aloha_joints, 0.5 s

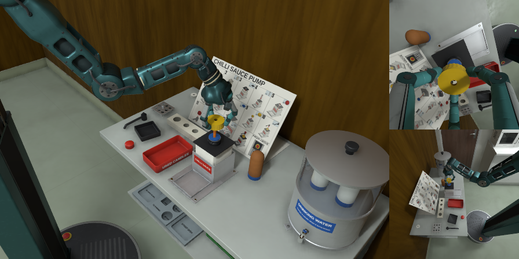R joints -3 25 83 -18 -71 -151, 583 -8 235, 1 1 -100, -90 43 -1, 52, tips 0 -35 152, 29 17 151, -30 17 151. Torso joints 839. Base. Camera 310 -855 907, 18 76 -62, 97 -23 1
[-0.048, 0.438, 1.443, -0.319, -1.247, -2.644, 0.35, 0.000, -0.035, 0.152, 0.029, 0.017, 0.151, -0.030, 0.017, 0.151, 0.839, 0.000, 0.000, 0.000]

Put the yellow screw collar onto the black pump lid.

[-0.042, 0.425, 1.258, -0.344, -1.058, -2.579, 0.26, 0.000, -0.004, 0.138, -0.008, 0.000, 0.131, 0.008, -0.004, 0.129, 0.839, 0.000, 0.000, 0.000]
